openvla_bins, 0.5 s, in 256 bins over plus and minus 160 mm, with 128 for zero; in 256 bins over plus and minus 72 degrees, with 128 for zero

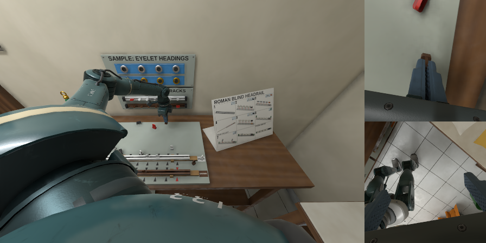R 405 167 3, 0 74 68, 77 43 -47, 110. L -105 -10 789, 0 73 69, 18 -67 72, 3. Base. Head 40 43. Camera 615, 0 -73 -68

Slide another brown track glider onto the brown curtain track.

128 128 128 128 128 128 255 166 167 63 127 122 125 0 128 128 128 128 128
